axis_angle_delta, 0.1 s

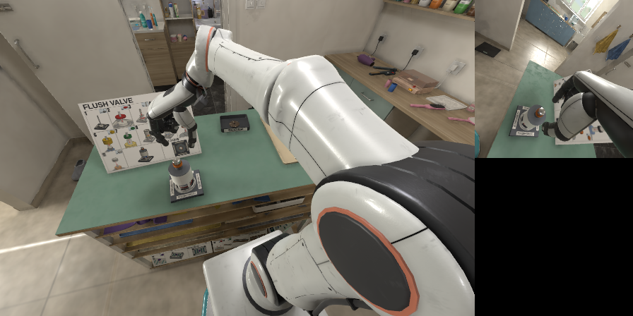R 470 151 256, 2 2 -100, 42 91 2, 37, tips 21 26 177, 21 107 178, 9 62 104, -14 57 92, -30 55 84. Camera 14 128 647, 62 -25 -75, -37 -93 0

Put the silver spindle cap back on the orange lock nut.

position: -0.8 -1.6 1.1; rotation: -0.37 0.91 0.16 0.6; gripper: 3.7; thumb: 0.0 0.1 0.0; index: 0.0 0.0 0.0; middle: 0.0 0.0 0.1; ring: 0.0 0.0 0.2; little: 0.0 0.0 0.1
